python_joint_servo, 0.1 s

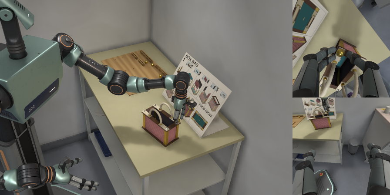R joints -21 46 137 70 -48 60, 412 -152 216, 50 71 -50, 82 -58 0, 126, tips 0 -75 146, 12 74 147, -12 74 147. L joints 46 16 60 12 -108 80, 620 375 143, -1 0 -100, -3 -100 0, 26, tips 0 22 146, 12 -21 146, -12 -21 147. Torso joints 804. Base. Camera 942 -820 1251, -30 72 -62, 92 39 1
right.servo_j([-0.370, 0.799, 2.385, 1.215, -0.838, 1.052])
right.gripper.move(0.126)
right.move_thumb(0.000, -0.075, 0.146)
right.move_index(0.012, 0.074, 0.147)
right.move_middle(-0.012, 0.074, 0.147)
left.servo_j([0.808, 0.280, 1.054, 0.204, -1.881, 1.399])
left.gripper.move(0.026)
left.move_thumb(0.000, 0.022, 0.146)
left.move_index(0.012, -0.021, 0.146)
left.move_middle(-0.012, -0.021, 0.147)
torso.move(0.804)
base.move(0.000, 0.000, 0.000)

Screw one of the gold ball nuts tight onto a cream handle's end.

left.servo_j([0.804, 0.279, 1.057, 0.204, -1.872, 1.862])
